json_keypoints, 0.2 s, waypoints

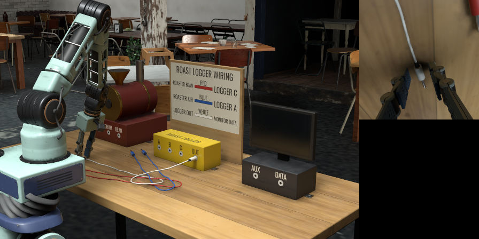R 391 310 28, -4 34 -94, -99 -11 0, 36. Base. Camera -808 -1355 680, 70 67 -25, 69 -73 -1
{"arm": {"points": [395.8, 269.5, 140.7, 419.1, 313.2, 27.8, 363.7, 306.9, 27.8]}, "base": [0.0, 0.0, 0.000]}

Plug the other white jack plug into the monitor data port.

{"arm": {"points": [395.8, 269.6, 140.9, 401.3, 311.3, 28.1, 381.4, 309.0, 28.0]}, "base": [0.2, 0.0, 0.000]}
